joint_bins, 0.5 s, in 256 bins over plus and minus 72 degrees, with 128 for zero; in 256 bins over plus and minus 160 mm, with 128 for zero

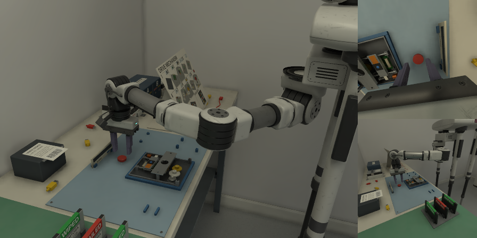R joints -69 92 86 87 88 94 64, 755 240 47, 0 0 -100, 99 13 0, 42. Torso joints 604. Base. Camera 192 977 584, 39 -82 -42, -90 -44 3

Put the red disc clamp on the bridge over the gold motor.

129 127 129 127 129 127 128 98 128 128 128 128
